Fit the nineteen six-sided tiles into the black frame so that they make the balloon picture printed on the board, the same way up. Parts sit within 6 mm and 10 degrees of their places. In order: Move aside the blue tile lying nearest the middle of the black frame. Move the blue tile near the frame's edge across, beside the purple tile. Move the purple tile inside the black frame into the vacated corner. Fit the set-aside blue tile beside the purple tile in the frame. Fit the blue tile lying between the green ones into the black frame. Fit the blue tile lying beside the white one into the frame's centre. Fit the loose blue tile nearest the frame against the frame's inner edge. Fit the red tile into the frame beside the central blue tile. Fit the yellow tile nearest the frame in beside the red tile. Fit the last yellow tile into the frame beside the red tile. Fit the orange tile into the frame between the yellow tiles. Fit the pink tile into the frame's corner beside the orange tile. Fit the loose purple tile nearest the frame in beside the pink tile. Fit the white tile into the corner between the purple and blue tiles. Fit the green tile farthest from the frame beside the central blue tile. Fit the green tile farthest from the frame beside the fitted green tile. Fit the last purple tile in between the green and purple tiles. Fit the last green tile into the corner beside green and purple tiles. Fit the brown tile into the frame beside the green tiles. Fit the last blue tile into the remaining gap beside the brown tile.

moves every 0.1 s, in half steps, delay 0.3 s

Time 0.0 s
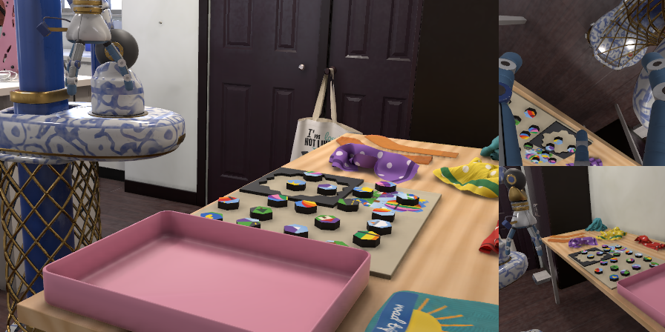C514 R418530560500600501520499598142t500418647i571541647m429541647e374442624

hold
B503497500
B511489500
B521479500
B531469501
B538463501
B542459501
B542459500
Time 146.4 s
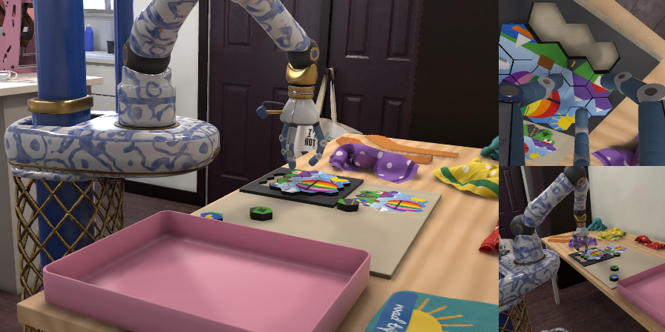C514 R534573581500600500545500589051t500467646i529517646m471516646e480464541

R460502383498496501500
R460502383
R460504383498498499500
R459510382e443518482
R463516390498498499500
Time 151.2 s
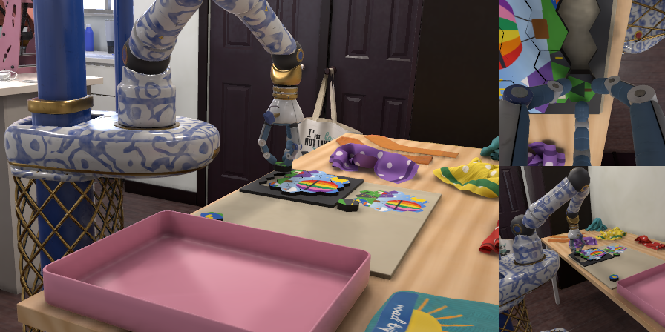C514 R525575589499600500445500583027t500478645i519510645m482510645e479470536

R500502500
R499504502500502500500
R499508502
R500512500
R501512496
R504508495
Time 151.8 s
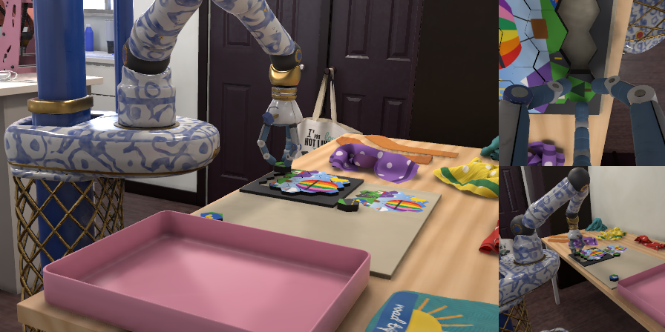C514 R525575589500600500445500583027t500478645i519510645m482510645e479470536

R503506497
R502508501
R499508502
R498506501
hold
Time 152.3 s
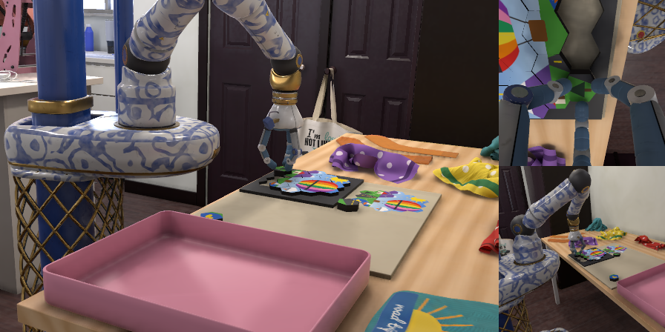C514 R525578589500600500445500584027t500478645i519510645m482510645e481472536

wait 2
R500500500t500513494i483491491m516491491
Rt500504498i494497497m506497497
Rt500493501i505504501m494504501
Rt500489502i510506502m489507502
Rt500488502i511507502m487507502
Rt500494501i507504501m492504501
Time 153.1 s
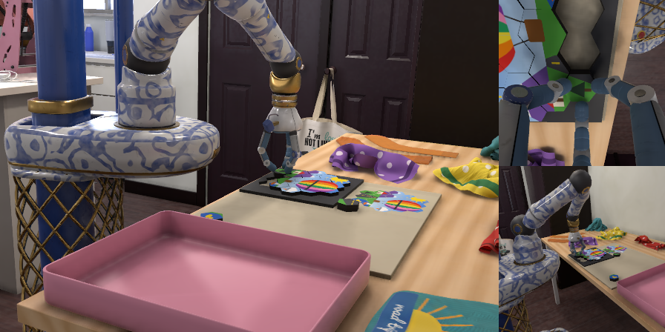C514 R525579589500600500445500584027t500477645i519510645m482510645e482472536

hold
hold
R500496500
R500490500
R501482496499504502500
R506474487499510502500
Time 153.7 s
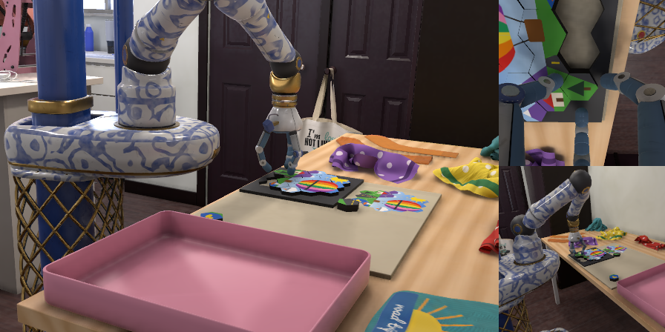C514 R525579589500600500445500584051t500466647i529517647m471517646e482472536

R521472464500524500500
R536478438500544500500
R549486414500562500500
R556494399500572500500
R559498394500574500500
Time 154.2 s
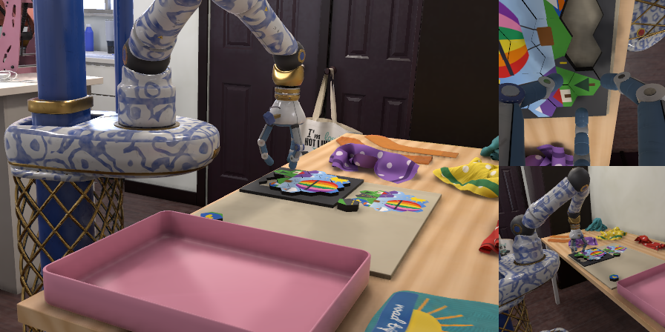C514 R527574586500600500453500588051t500466647i529517647m471517646e478470536

R559502394500576500500
R560506392501578498500
R560510392499578498500
R556516397498572499500
R553518409498566499500
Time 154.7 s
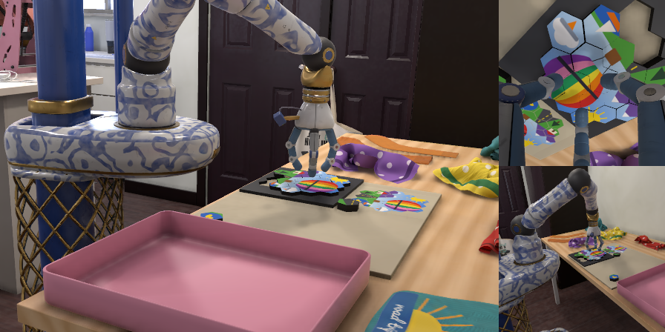C514 R542573560499600501515499599051t500466647i529517647m471517646e475472532

R539516430498550499500
R524514459498530499500
R511508482498514499500
R504504495
R501500498
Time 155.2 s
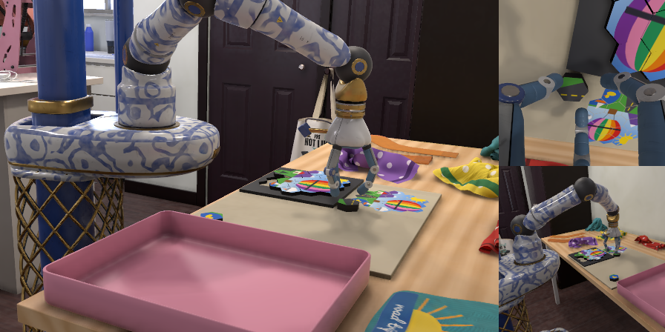C514 R555577535499600501570500571051t500466647i529517647m471517646e481481531

hold
hold
R500506500t500506500i495497500m504498500
R500512500
R500516500t500506500m504498500
R499516502t500506500i495497500m504498500
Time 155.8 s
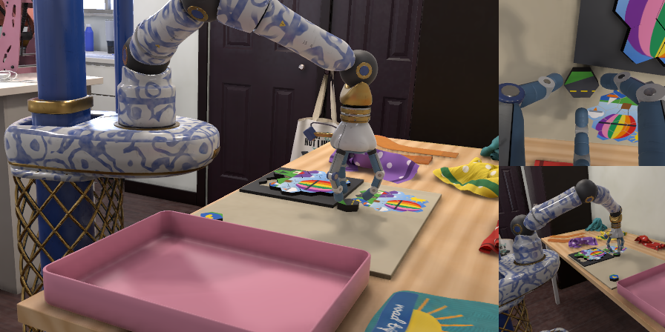C514 R557578533500600500574500567051t500466647i529517647m471517646e482482531

R499510502t500506500i495497500m504498500
Rt500501500i495497500m504498500
Ri500500499m501499500
Rt500508497i492495496m507496497
hold
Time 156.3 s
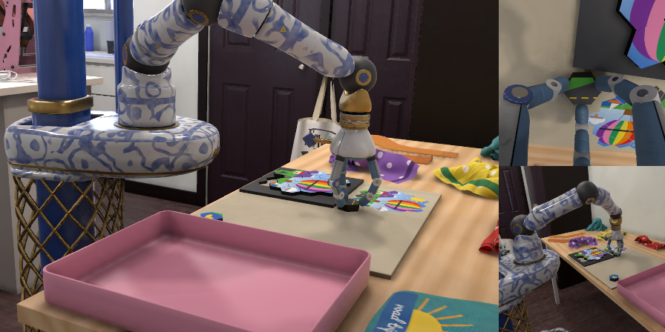C514 R556581533500600500574500567037t500474647i523513647m476514647e483484530

hold
hold
Ri494497498m505498498
R501496498t500503499i493496498m506497498
R500486500i492495497m507496497
R499472502500498500500t500505498i491495496m508496497
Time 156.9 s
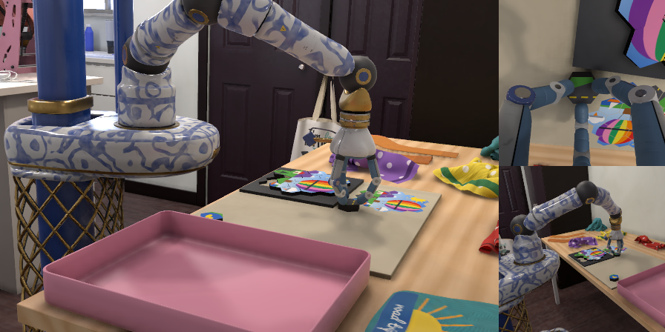C514 R557581533500600500574500567028t500481645i519511645m480511645e483484530

R493464509500492500500t500506497m509495496
R478466525500476500500t500507497i490494495m510495496
R462476547500458500500t500508496i489494494m511494495
R445486570500440500500t500509496i487493494m512493495e464460502
R431496589500424500500t500510496i486492493m513493494
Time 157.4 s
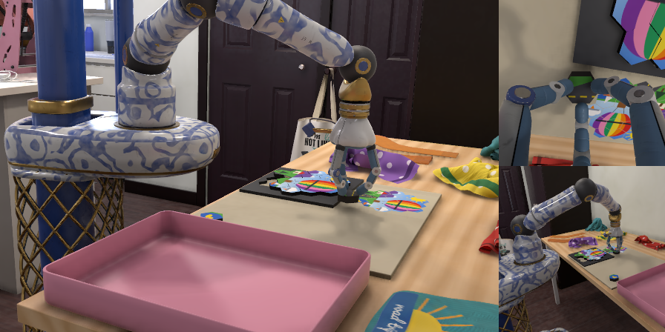C514 R556575534500600500571500570027t500480645i518510645m480511645e481481531

R425500595500418500500t500511495m514492493
R425502597500416500500t500512495i484491492m515491493
R423504597499414502500t500513494i483491491m516491492
R425506595501416502500i482490490m517490491
R431508589501424502500t500514493m518490490
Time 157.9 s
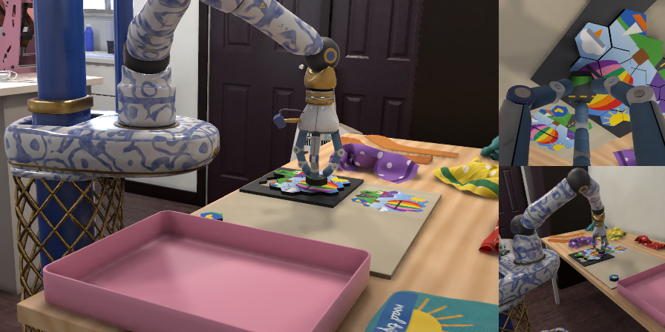C514 R539572555501600500516500599027t500480645i518510645m480511645e472472531

R441510577501434502500t500515493i480489489m519489490
R461508551502454501500t500516492i479488488m520489489
R478506527502476501500t500517492i479488487m521488488
Rt500518491i478487486m522488487
R499500504t500516492i480488488m520489489
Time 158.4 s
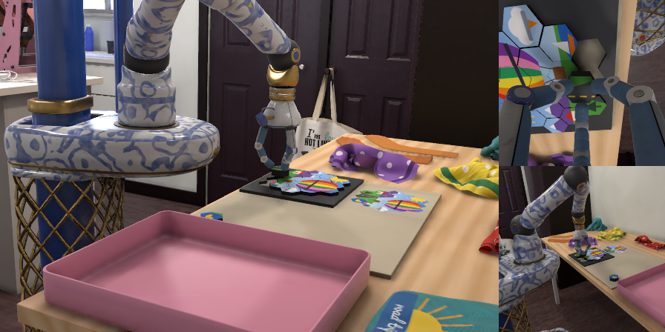C514 R522574577500600500450500587027t500480645i518510646m480511645e469468532

hold
R500500500
hold
R499502498
R499504498
R499508498
R500510500
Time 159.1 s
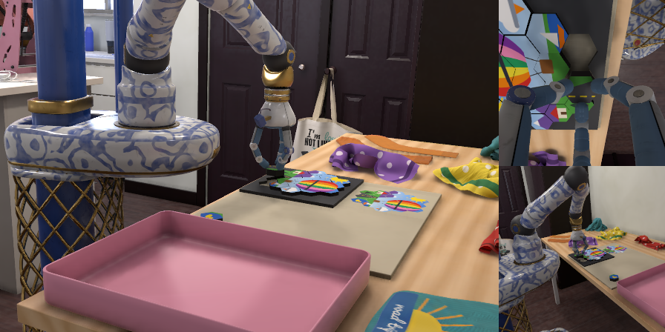C514 R520575579500600500445500584027t500480645i518510646m480511645e469469532

R504510501
R506508500
R504508499
R502508501
R500508500
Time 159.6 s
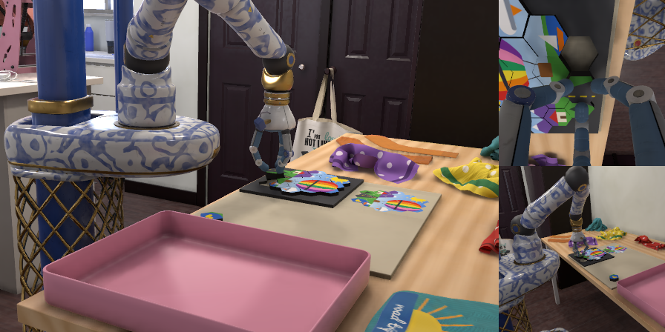C514 R520577579500600500445500583027t500480645i518510646m480511645e470470532

R498506501
hold
hold
R500500500
hold
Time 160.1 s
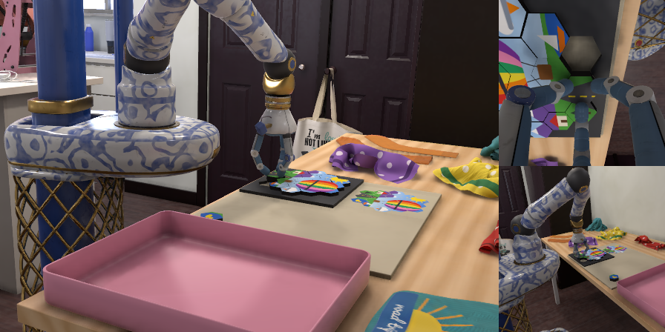C514 R520579579500600500445500584027t500480645i518510646m480511645e472471532

Ri480489488
Rt500509495i487493492m514492493
Rt500497499i500500498m501500498
Rt500488501i509506501m492505501
Rt500487502i511507502m490506502
hold
Ri505503501m496503501
Rt500499500m499501500
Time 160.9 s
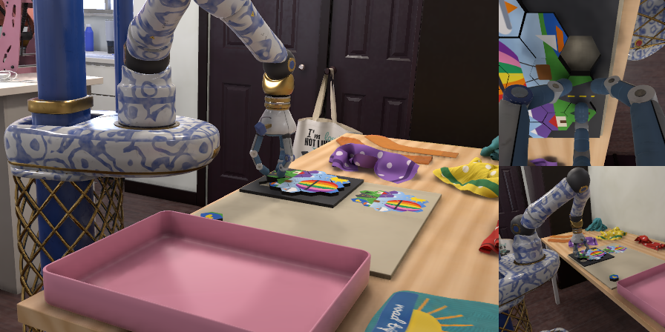C514 R520579579500600500445500584030t500476645i519511645m480512645e472471532

hold
R500492500
R499486498
R494478490
R490474476
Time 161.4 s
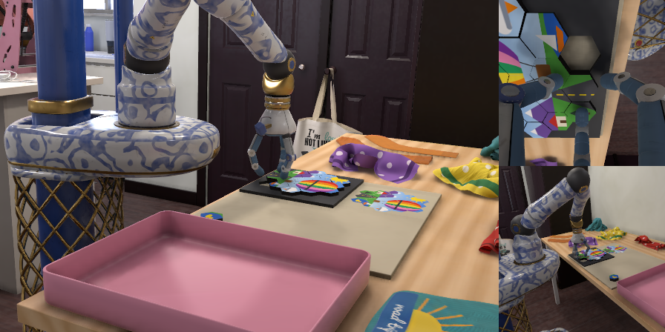C514 R520579579500600500445500584051t500466647i529517647m471517647e472471532

R477476448
R463482417
R453490395
R449496386498500499500
R450498384
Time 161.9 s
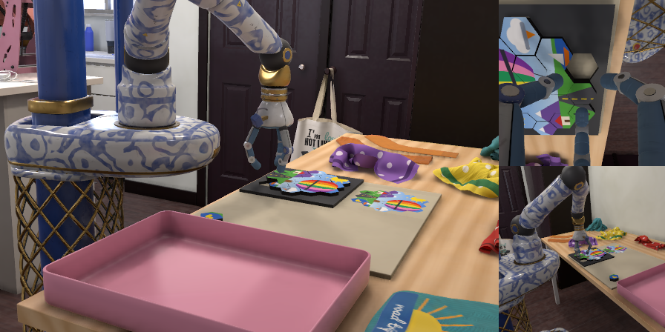C514 R517573571500600501445500584051t500466647i529517647m471517647e463468530

R448500381
R448502381
R448502381498500501500
R448508381
R450514384
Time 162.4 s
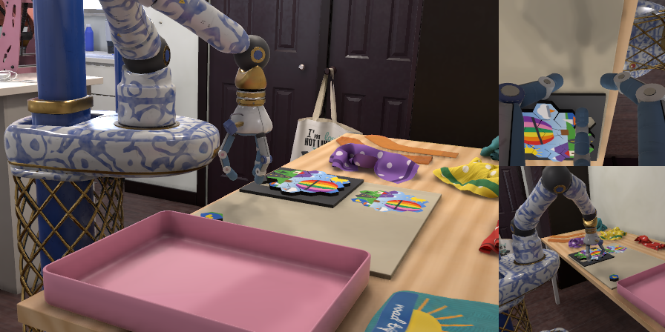C514 R503573541501600501445499583051t500466647i529517647m471517647e436469527

R454516391
R462518408
R474514439
R486512467
R497506487
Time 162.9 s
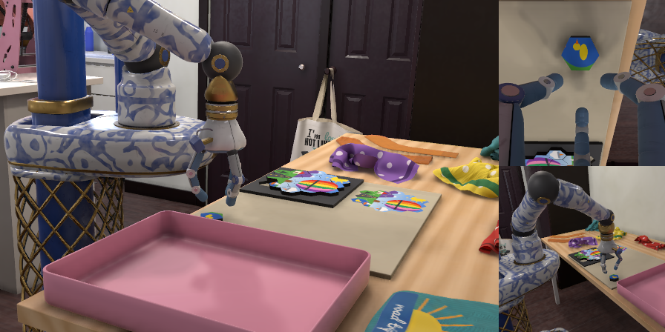C514 R490575511500600501445499583051t500466647i529517647m471517647e419476526

hold
hold
hold
R499506502t500505500i495497500m505497500
R499512502
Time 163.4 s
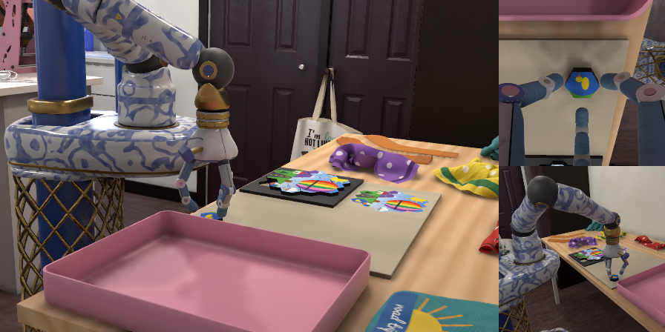C514 R487578504500600500445500583051t500466647i529517647m471517647e417479525

R500516500t500505500i495497500
R500516500t500505500i495497500m505497500
Rt500505500i495497500m505497500
R500502500t500505500i498499500m505497500
Rt500505498i493496497m506496497
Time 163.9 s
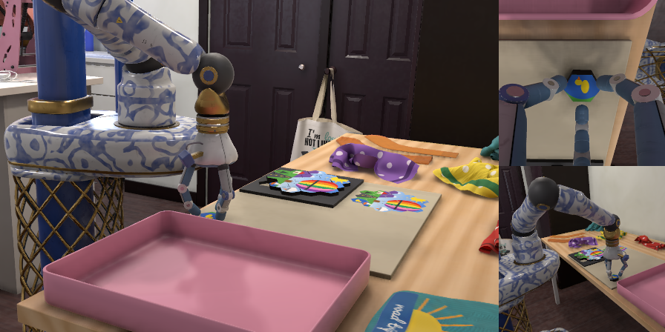C514 R487580505500600500445500583040t500472647i524514647m476514647e417480524

Rt500506497i491495496m507496496
hold
Rm505497498
Rm505497498
R502502501t500502500i494496498m506497498
R502496501t500503499i492496497m507496497
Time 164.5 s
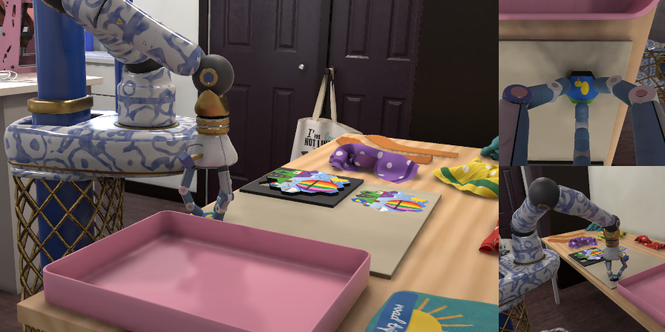C514 R487581505500600500445500583029t500478645i519511645m481511645e417480524

R500486500t500504499i491495497m508496497
R499472502t500506498i491495496m509495496
R504464509t500507497i490494495m510495495
R513468529t500508497i489494495m511494495
R523476552t500509496i488493494m512494494
R535488581t500510496i487493493m513493494
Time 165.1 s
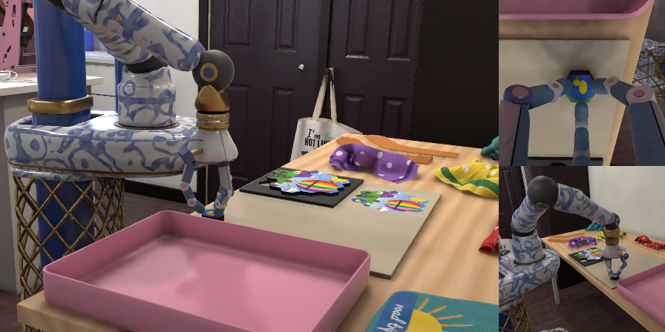C514 R487577505500600500445500584027t500478645i518510645m481510645e417479525

R543496599t500511495i486492492m514492493
R546500609t500512495i485492492m515492493
R548500611t500513494i484491491m516491491
R547500613i483491491m517491491
R547500613t500514494i482490490m518490490
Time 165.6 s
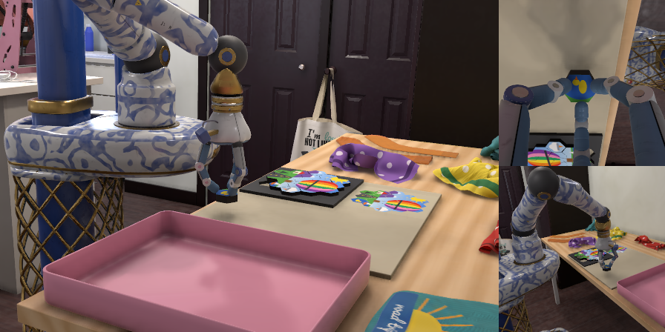C514 R494572521500600499445500583027t500477646i518510645m481510645e422472527

R547504613t500515493i481489489m519489489
R548508611t500516492i480489488m520489488
R543508599t500517492i479488487m521488488
R536508587i478488487m522488487
R525506559t500518491i477487486m523487486
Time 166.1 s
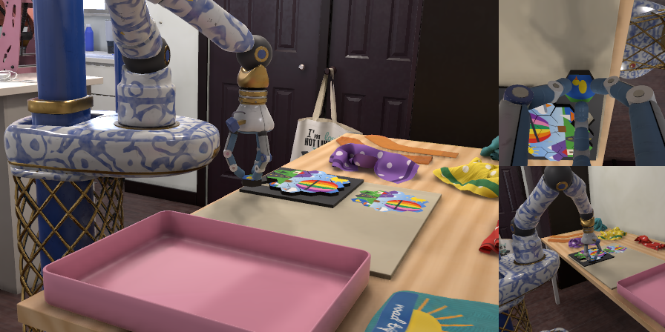C514 R507573551500600499445501584027t500478646i518510645m481510645e442467528

R514504531t500519490i476487485m524487485
R505502512502498499500t500517492i478488487m522488487
Rt500516492i480489488m520489488
R500500500502500501500
hold
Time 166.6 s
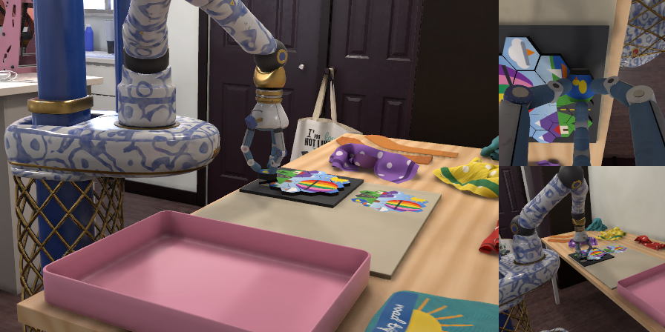C514 R515575570500600499445501584027t500478645i518510645m482510645e460466531

hold
R499502498
R496504499
R496508499500502500500
R500510500
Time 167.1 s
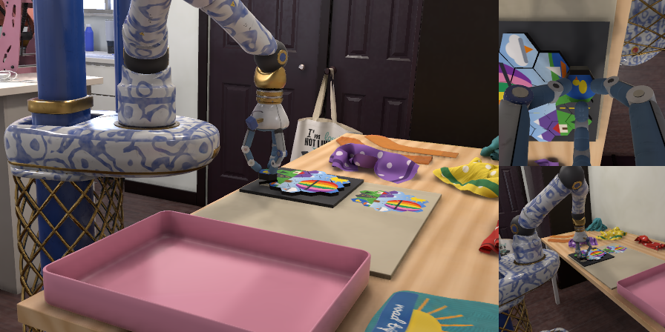C514 R515575570500600500445500583027t500478645i518510645m482510645e460467530

R504510499
R508508500
R508508500
R502510501
R498508499
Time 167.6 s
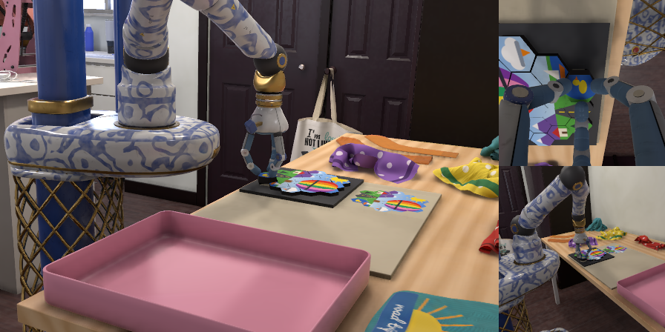C514 R515577570500600500445500584027t500478645i518510645m482510645e461468530

R498506501
R498502501
hold
hold
hold
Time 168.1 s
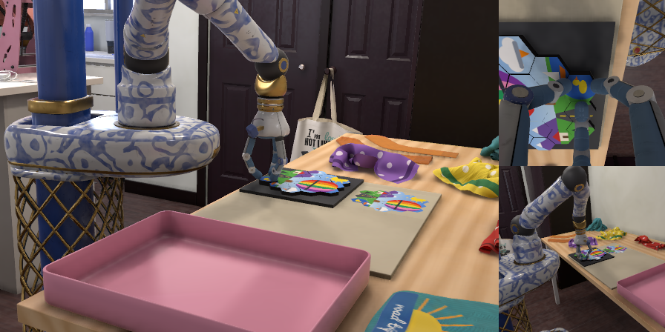C514 R516579570500600500445500584027t500478645i518510645m482510645e463470529

Rt500513494i483490490m517490490
Rt500502498i495497497m505497497
Rt500489501i510506501m491506501
Rt500484501i515509501m485509501
Rt500484502i516510502m484510502
Rt500492501i509506501m491506501
Rt500498500
hold
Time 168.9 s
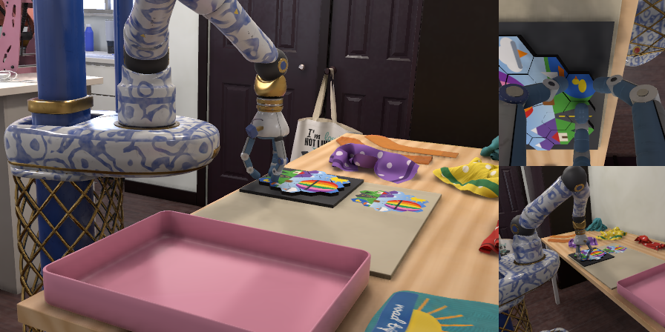C514 R515579570500600500445500584042t500469646i524514646m476514646e463469529

R500494500
R500486500
R502470492
R504454478
R507440462
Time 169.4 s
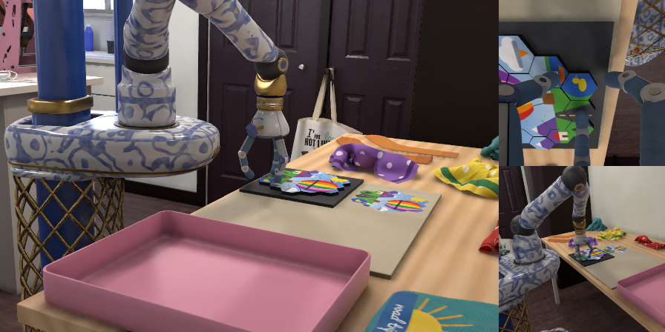C514 R516578570500600500445500584061t500462646i533519647m467519646e463469529

R509434446
R512432437
R513434431e455498498
R515442432498498499500e464502496
R512456437
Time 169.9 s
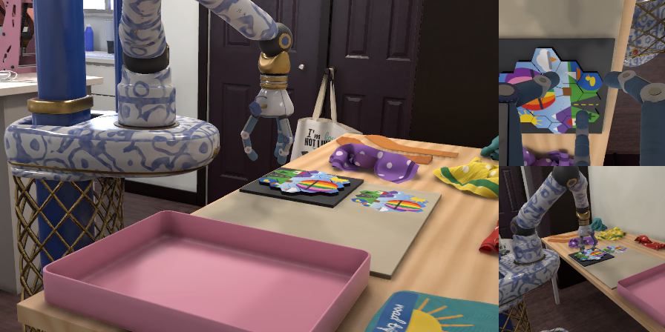C514 R517564561500600500445500584061t500462646i533519647m467519646e453464530

R511470447
R507486462
R504496478
R503500490
hold
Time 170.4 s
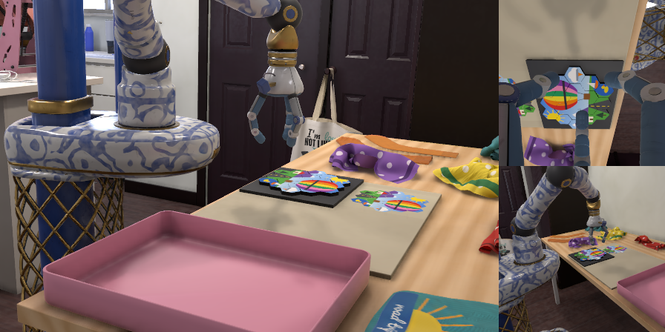C514 R520552545500600500445500583061t500462646i533519647m467519646e444465530

hold
hold
hold
hold
hold
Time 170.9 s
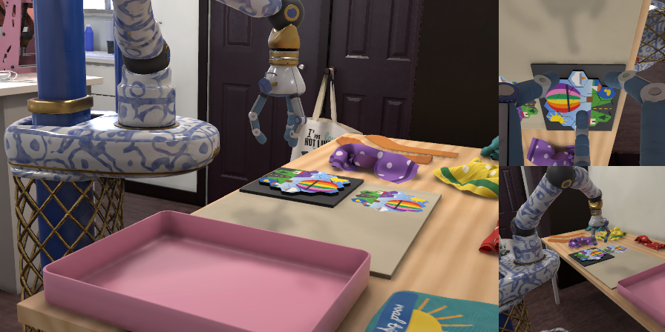C514 R521552543500600500445500583061t500462646i533519647m467519646e444465529

hold
hold
hold
hold
hold
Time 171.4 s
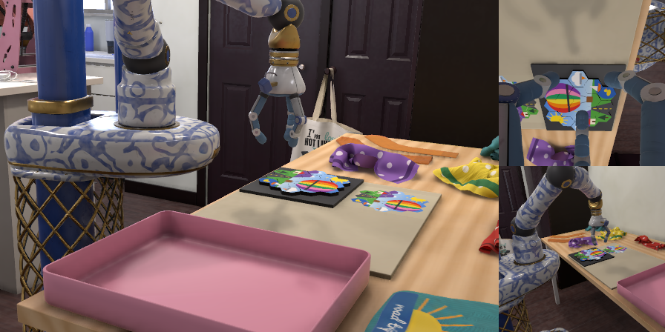C514 R521552543500600500445500583061t500462646i533519647m467519646e444465529

done
